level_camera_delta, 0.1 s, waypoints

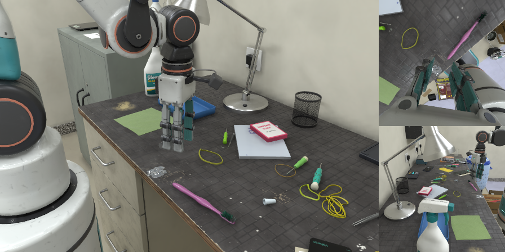R -31 368 669, -2 100 1, -39 0 -92, 45. Camera 494, -1 45 89, 100 1 0

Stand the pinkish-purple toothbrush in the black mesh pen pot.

R528518458498518500493
